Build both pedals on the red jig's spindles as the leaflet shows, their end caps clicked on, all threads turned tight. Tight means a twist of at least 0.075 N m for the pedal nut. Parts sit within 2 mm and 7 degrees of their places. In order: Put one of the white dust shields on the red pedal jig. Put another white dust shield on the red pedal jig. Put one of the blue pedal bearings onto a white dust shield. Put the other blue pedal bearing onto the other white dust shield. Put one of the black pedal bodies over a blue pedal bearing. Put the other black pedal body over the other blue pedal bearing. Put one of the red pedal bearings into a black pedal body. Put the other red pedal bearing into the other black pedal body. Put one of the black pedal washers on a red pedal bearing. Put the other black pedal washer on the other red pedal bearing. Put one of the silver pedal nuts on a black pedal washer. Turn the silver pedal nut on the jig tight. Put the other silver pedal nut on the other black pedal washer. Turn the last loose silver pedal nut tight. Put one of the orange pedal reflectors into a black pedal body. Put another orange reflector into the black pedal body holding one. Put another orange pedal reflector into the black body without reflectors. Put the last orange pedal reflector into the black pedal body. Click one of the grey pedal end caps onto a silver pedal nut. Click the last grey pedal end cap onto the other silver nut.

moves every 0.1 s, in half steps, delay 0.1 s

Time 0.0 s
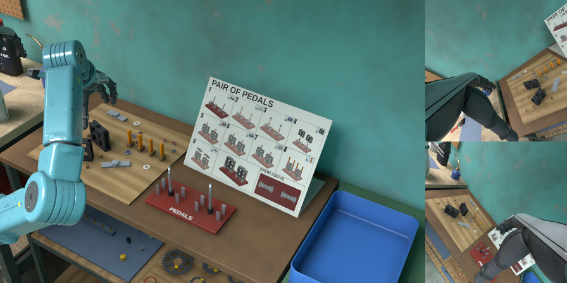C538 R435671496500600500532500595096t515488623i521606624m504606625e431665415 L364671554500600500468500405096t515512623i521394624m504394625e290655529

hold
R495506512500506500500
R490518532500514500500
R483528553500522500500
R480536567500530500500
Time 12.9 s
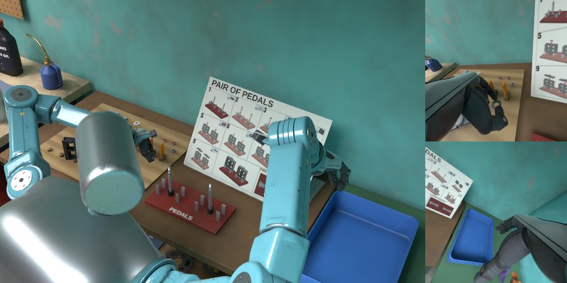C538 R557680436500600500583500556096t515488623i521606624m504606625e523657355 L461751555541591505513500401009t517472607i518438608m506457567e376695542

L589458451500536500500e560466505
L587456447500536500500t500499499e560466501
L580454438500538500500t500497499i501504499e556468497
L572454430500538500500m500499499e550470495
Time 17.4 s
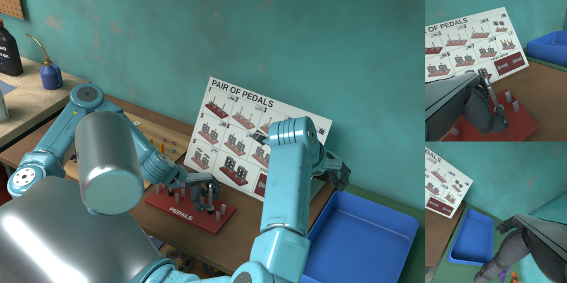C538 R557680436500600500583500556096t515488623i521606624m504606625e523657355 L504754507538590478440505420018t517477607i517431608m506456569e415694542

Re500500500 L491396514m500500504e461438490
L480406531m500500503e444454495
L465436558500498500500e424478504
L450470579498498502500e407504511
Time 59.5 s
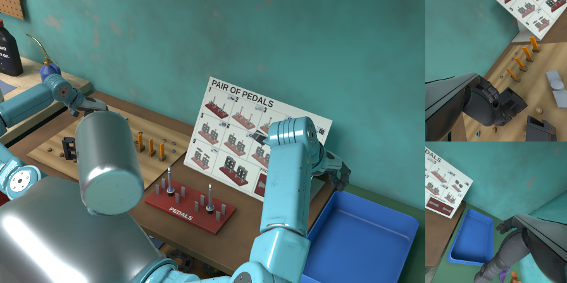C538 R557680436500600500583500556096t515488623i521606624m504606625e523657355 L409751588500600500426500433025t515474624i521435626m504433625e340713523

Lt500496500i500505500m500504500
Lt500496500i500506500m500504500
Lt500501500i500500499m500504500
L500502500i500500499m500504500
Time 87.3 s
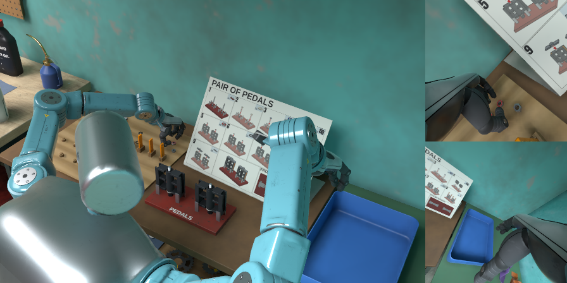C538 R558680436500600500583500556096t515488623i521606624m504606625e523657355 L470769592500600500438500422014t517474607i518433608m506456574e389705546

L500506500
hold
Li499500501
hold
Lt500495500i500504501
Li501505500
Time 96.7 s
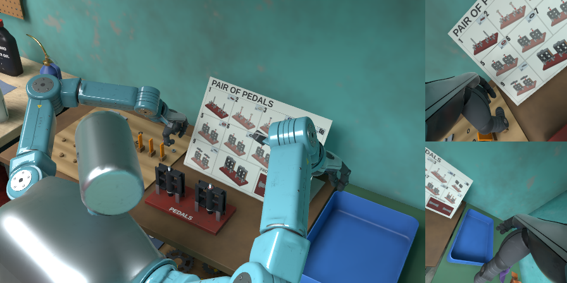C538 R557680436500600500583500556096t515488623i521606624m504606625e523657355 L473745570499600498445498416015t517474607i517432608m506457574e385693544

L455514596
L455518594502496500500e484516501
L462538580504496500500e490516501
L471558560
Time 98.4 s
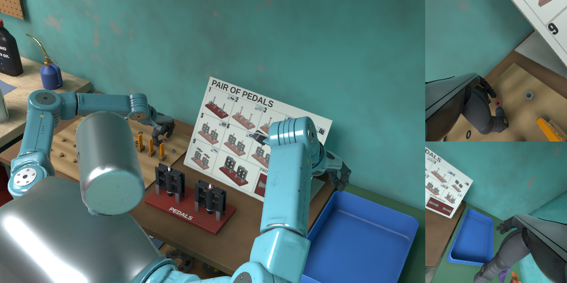C538 R557680436500600500583500556096t515488623i521606624m504606625e523657355 L462769595500600500448500414015t517474607i517433607m506457574e384705546

hold
Lt500499500
hold
Lt500495500i500505501
L500504500
Li500505500
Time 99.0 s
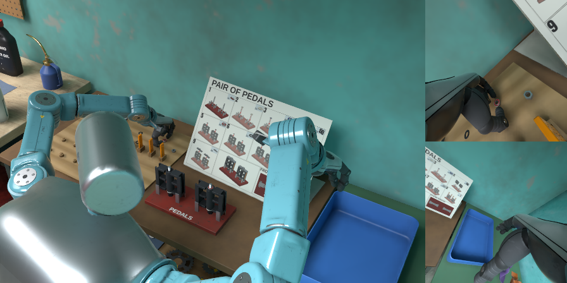C538 R557680436500600500583500556096t515488623i521606624m504606625e523657355 L462769596500600500448501414011t517472607i517435608m506457574e384705546

Li500505500
Lt500498500i500505500
hold
Lt500497500i500505500
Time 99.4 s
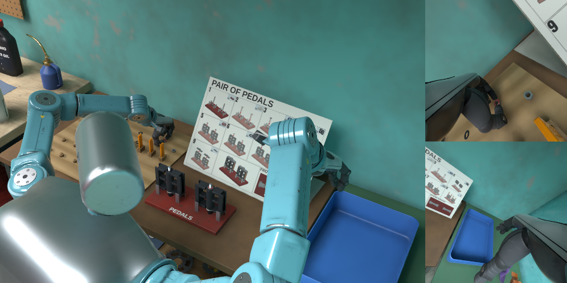C538 R557680436500600500583500556096t515488623i521606624m504606625e523657355 L462769596500600500448501414005t517469607i518440608m506457574e384705546

Lt500501500i500501500
Lt500499499i500502499m500500498
Lt501498498m500500497
Lt501496499i501503499m500500497
L498502498m500500497
L498490500i501504499m500500497
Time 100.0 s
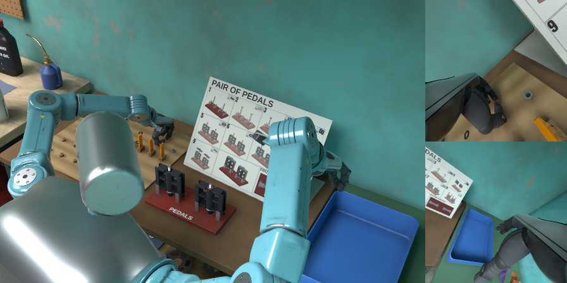C538 R557680436500600500583500556096t515488623i521606624m504606625e523657355 L462769596500600500448501414004t518467606i518441607m506457571e384705546

L500474500m500500497e500484498
L500442500i500505498m500500497e496472496
L500416496e490468493
L501402486t500496498m500500497e488462491
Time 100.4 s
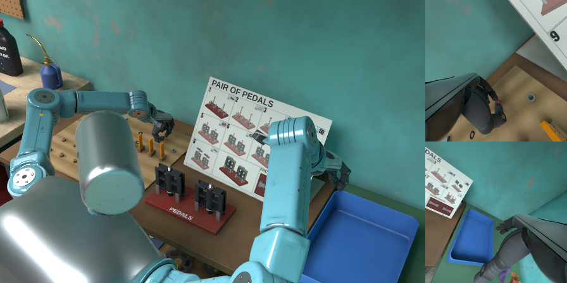C538 R557680436500600500583500556096t515488623i521606624m504606625e523657355 L462761595500600500448500414003t518468607i518442608m506456568e383700545

L502402470
L505422440
L507450412
L510472396
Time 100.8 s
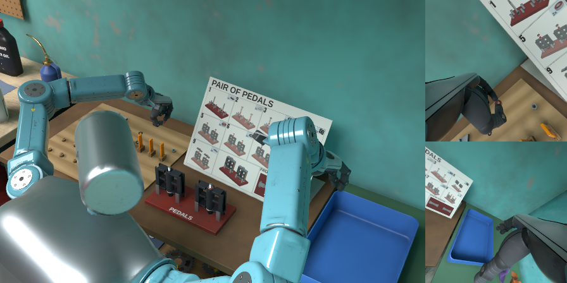C538 R557680436500600500583500556096t515488623i521606624m504606625e523657355 L463744586500600500448501414003t518468607i518442608m506456565e379694543

L508484390
L508488388e498480494
L508488386e504476494
L508490386e516474495
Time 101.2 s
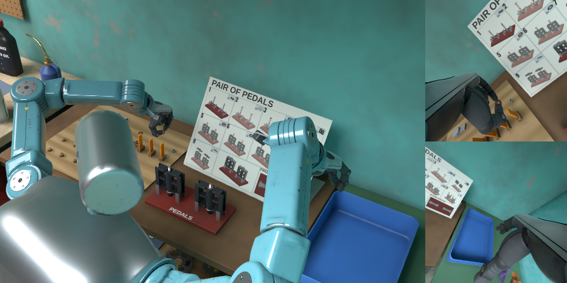C538 R557680436500600500583500556096t515488623i521606624m504606625e523657355 L465740564500600501448501414003t518468607i518442608m506456565e378690542

L510490388e526472495
L510490388e534470496
L508490390e540466494
L507492408
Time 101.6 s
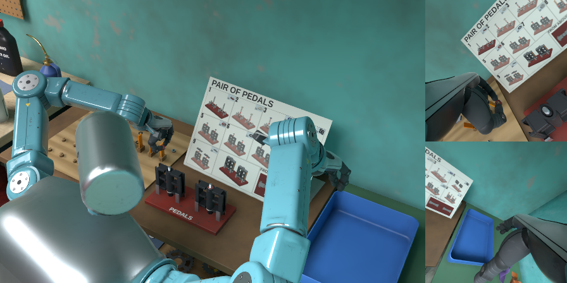C538 R557680436500600500583500556096t515488623i521606624m504606625e523657355 L467737540500600501448501414003t518468607i518442608m506456565e384684541

L506494432
L504498464
hold
hold
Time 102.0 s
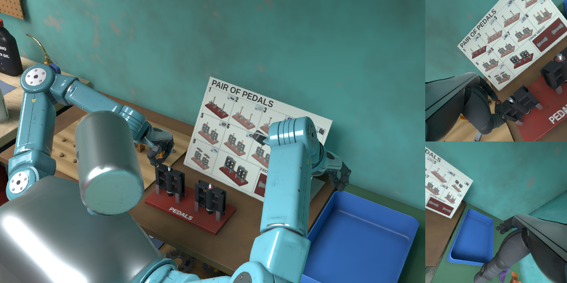C538 R558680436500600500583500556096t515488623i521606624m504606625e523657355 L468736529500600501448501414003t518468607i518442608m506456565e389680540

L500500500
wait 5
L508500496496500498500
L516502493490500497500
L521504491488500497500
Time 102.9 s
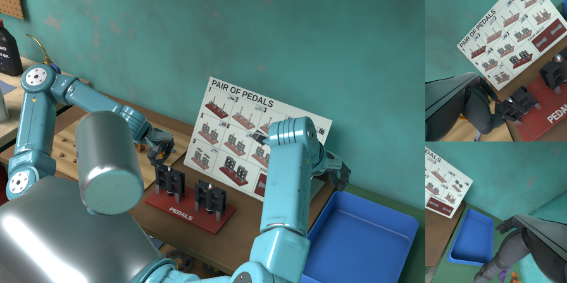C538 R557680436500600500583500556096t515488623i521606624m504606625e523657355 L469736528501600498448499414003t518468607i518442608m506456565e390681540

L521504491490500495500
L514506493494500496500
L508510496496500498500
L504508498
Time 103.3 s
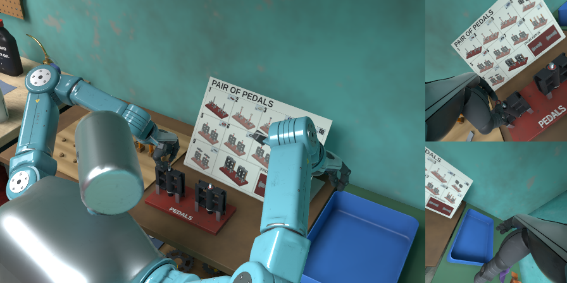C538 R557680436500600500583500556096t515488623i521606624m504606625e523657355 L472737526503600492448495415003t518468607i518442608m506456565e392682541

L502504500
hold
hold
L498506500
L498510500
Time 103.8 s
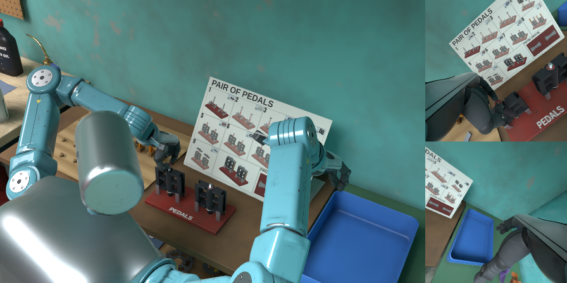C538 R557680436500600500583500556096t515488623i521606624m504606625e523657355 L473738526503600492448495415003t518468607i518442608m506456565e392682541

L500514500
L500514500
L500514500
L500514500
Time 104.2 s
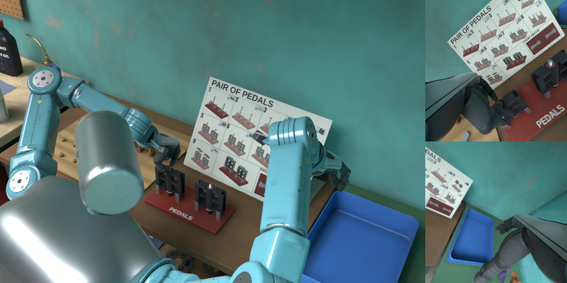C538 R557680436500600500583500556096t515488623i521606624m504606625e523657355 L473741526503600492448494415003t518467607i518442608m506456565e392684542

hold
hold
hold
hold
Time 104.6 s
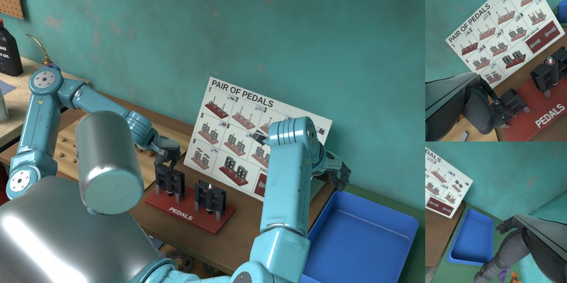C538 R557680436500600500583500556096t515488623i521606624m504606625e523657355 L473743526503600492448495415003t518467607i518442608m506456565e393684542

Lt500497498i501503499m500499499
Lt500499499i500501499m500499500
Lt500501500i500499500m500501500
L500496500t500502500m500501501
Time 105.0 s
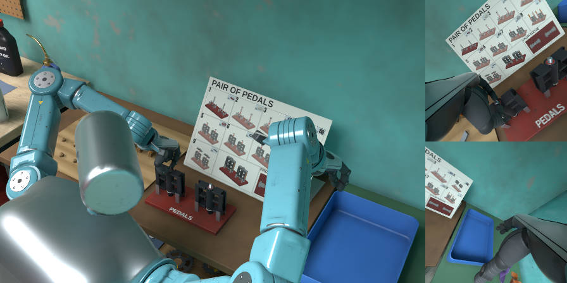C538 R557680436500600500583500556096t515488623i521606624m504606625e523657355 L473743526503600492448495415004t518467607i518441608m506456565e393684542

L500474504t500503500i500498500e492484494
L497454516t500506501i499493500m500500503e483478489
L489466551t499505500i499492500m500500506
L481496587502500502500m500500506
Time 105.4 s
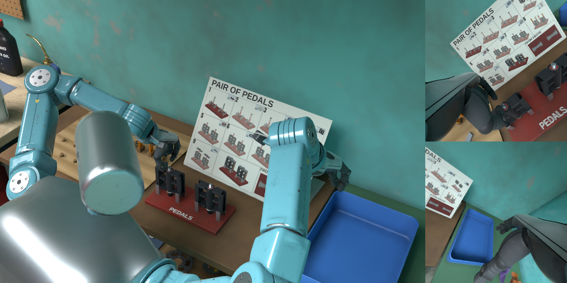C538 R558680436500600500583500556096t515488623i521606624m504606625e523657355 L472736530503600492448495415012t518473607i518436608m506457568e389682541

L478514607m500500505
L478516609504500500500m500500503
L478514609504498500500m500500502
L476516609e470522500
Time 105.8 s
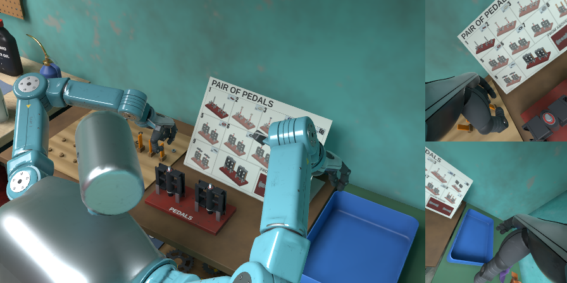C538 R557680436500600500583500556096t515488623i521606624m504606625e523657355 L467739553502600493448495414014t517474607i517433608m506457573e380690542

L472516607504500500500m500499501e474518499
L466516604e474520499
L460518602504500500500
L454518600504500502500
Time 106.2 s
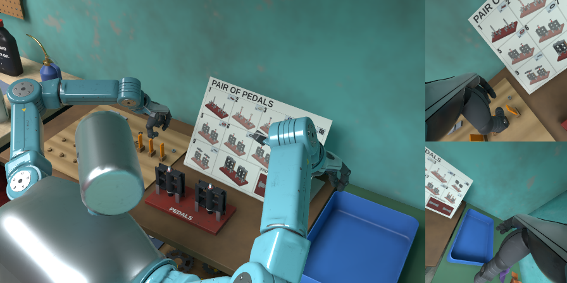C538 R558680436500600500583500556096t515488623i521606624m504606625e523657355 L460743575502600495448497414015t517474607i517433608m506456574e374694542

L445520595506498502500
L439520591
L435520589506500500500e476516497
L435522585e480512495
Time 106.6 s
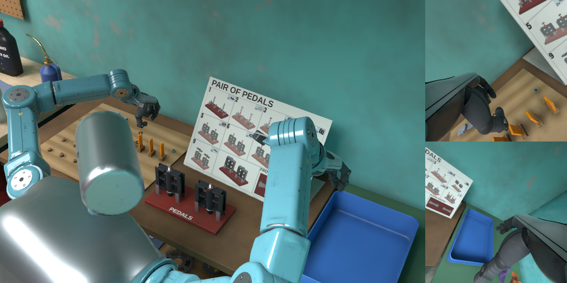C538 R557680436500600500583500556096t515488623i521606624m504606625e523657355 L448747595501600498449498414015t517474607i517433608m506456574e370699541

L444540571504500500500
L455560556
L472566533
L489558511502500500500
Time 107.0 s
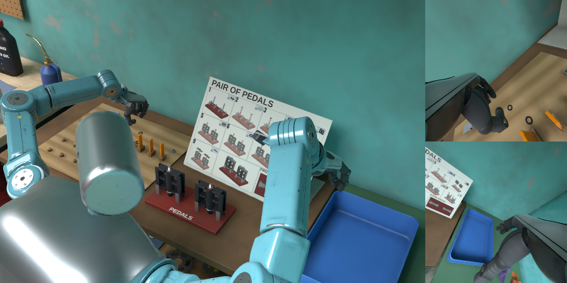C538 R557680436500600500583500556096t515488623i521606624m504606625e523657355 L438758606500600499449499414015t517474607i517433608m506456574e368703541

L500536500
hold
hold
hold
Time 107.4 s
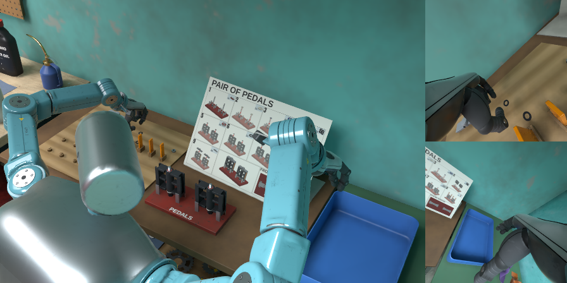C538 R557680436500600500583500556096t515488623i521606624m504606625e523657355 L438762606500600500449500414015t517474607i517433608m506456574e368705541

hold
L508518500
L516536501
L514540501
L506532500
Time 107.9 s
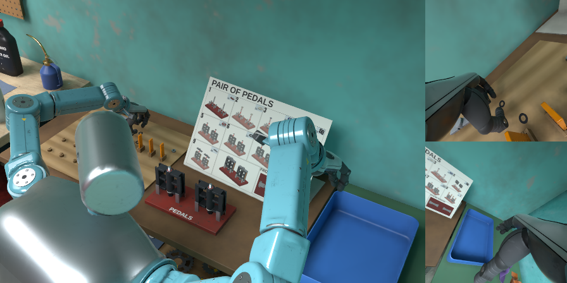C538 R558680436500600500583500556096t515488623i521606624m504606625e523657355 L440768607500600500449500414015t517474607i517433608m506456574e370706542

L500518500
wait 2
Lt500497499i500503500
Lt501495500i501505501
hold
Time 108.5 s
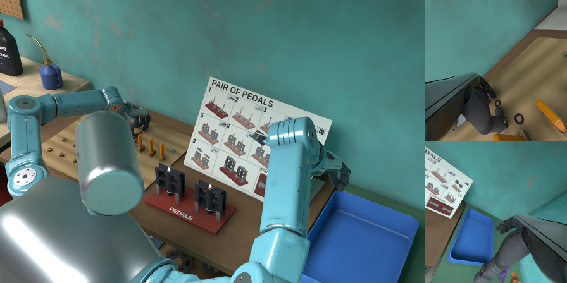C538 R557680436500600500583500556096t515488623i521606624m504606625e523657355 L440769607501600500449500414013t517473606i517434607m506456574e371707542

Li501504500
Lt500498500i500505500
Li500505500
Lt500498500
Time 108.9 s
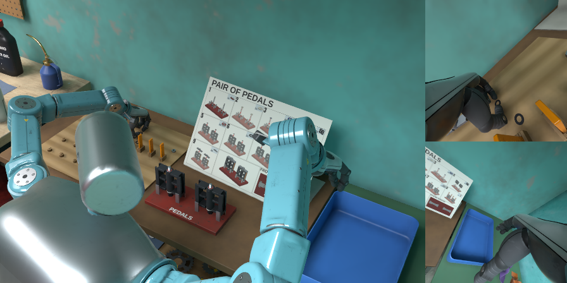C538 R557680436500600500583500556096t515488623i521606624m504606625e523657355 L440769607501600500449500414006t518469606i518440607m506456574e371707542

Lt500497500i500504501
Lt500496500i500504501
Lt500500499i500501499
Lt501497498i501503498m500500497
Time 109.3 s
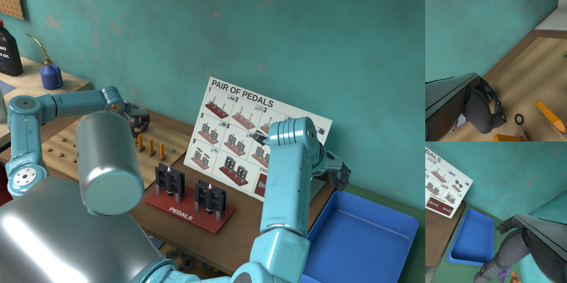C538 R557680436500600500583500556096t515488623i521606624m504606625e523657355 L440769607501600500449501414003t517467607i518442609m506456574e371707542

hold
Lm500500497
Li500504499m500500497
hold
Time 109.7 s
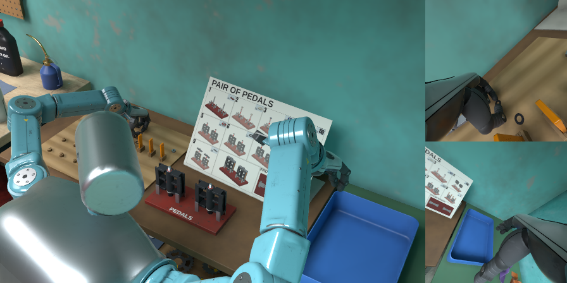C538 R557680436500600500583500556096t515488623i521606624m504606625e523657355 L440769607501600500449501414003t518467606i519441608m507456571e370707542

Lm500500497
hold
Lt500497498m500500497
hold
Li501504498m500500497
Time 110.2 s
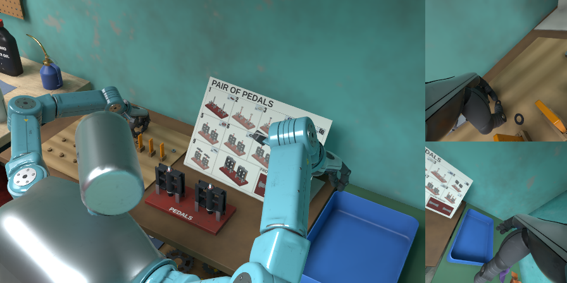C538 R557680436500600500583500556096t515488623i521606624m504606625e523657355 L440769607501600500449501414003t518467607i518442608m507456566e370707542

L498502500
L498492500
L500474500
L502444500e496476496
L500420498
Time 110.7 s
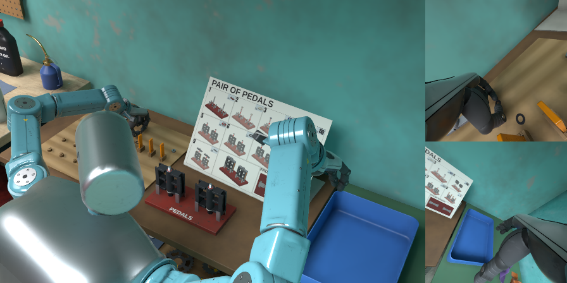C538 R557680436500600500583500556096t515488623i521606624m504606625e523657355 L440766607501600500449500414003t518467606i519441608m507456565e370705542

L507404490
L513404477
L531424452
L544450428
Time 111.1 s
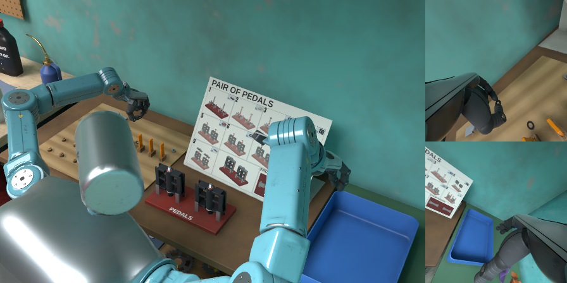C538 R557680436500600500583500556096t515488623i521606624m504606625e523657355 L442747603501600500449500414003t518467606i519441608m507456564e369699541

L553474413e508476496
L557488407
L559494407
L557494407
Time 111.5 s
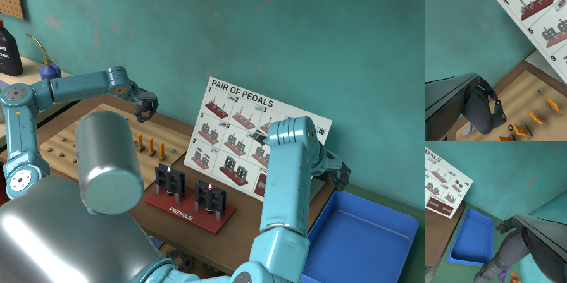C538 R557680436500600500583500556096t515488623i521606624m504606625e523657355 L453742585500600500449501414003t518467606i519441608m507456564e372695541

L557494407
L557494405e546472505
L557494405e556468503
L557494407e562468501
